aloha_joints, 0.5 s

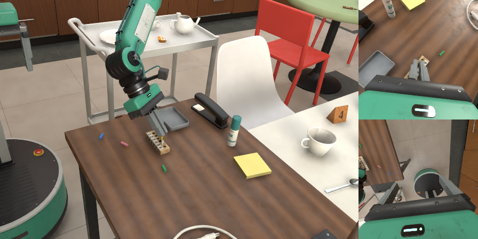R joints 112 2 -96 77 -67 90 -106, 568 104 1058, 0 0 -100, 0 -100 0, 110. L joints 102 65 -123 108 48 -62 -90, 632 456 830, 51 30 -81, 51 -86 0, 5. Torso joints 553. Camera 1239 84 1386, -66 47 -58, 52 85 8
[1.780, 1.129, -2.141, 1.878, 0.844, -1.082, -1.572, 0.05, 1.957, 0.043, -1.683, 1.351, -1.176, 1.567, -1.857, 1.00, 0.553]

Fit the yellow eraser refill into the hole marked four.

[1.770, 1.126, -2.142, 1.883, 0.832, -1.082, -1.557, 0.00, 1.957, 0.044, -1.683, 1.351, -1.176, 1.568, -1.857, 1.00, 0.553]
